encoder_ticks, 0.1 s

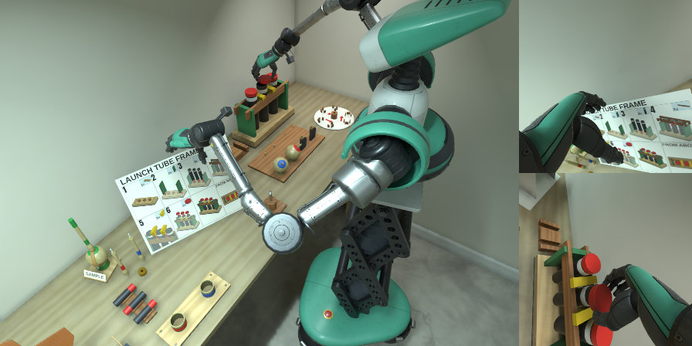R joints -43 147 -8 84 -149 -18 -97, 569 -438 276, 16 -25 -95, 86 50 1, 49, tips 16 15 124, 22 80 125, 4 79 126, -12 73 122, -27 74 109. L joints 52 47 -37 101 52 -68 27, 583 197 351, 19 -15 -97, -96 19 -21, 93, tips 15 7 124, 21 -100 125, 4 -101 125, -12 -101 122, -28 -101 104. Torso joints 435. Base. Camera 34 875 1057, 30 -65 -70, -93 -36 -6
1563,3723,1959,2999,354,1846,939,49,16,15,124,22,80,125,4,79,126,-12,73,122,-27,74,109,2637,2578,1628,3199,2636,1272,2351,93,15,7,124,21,-100,125,4,-101,125,-12,-101,122,-28,-101,104,435,0,0,2048

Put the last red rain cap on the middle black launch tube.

1523,3716,2010,2951,216,1859,1079,34,17,33,121,21,68,124,5,71,124,-12,73,122,-27,74,109,2636,2579,1629,3201,2637,1272,2352,93,15,7,124,21,-101,125,4,-101,125,-12,-101,122,-28,-101,104,434,0,0,2048
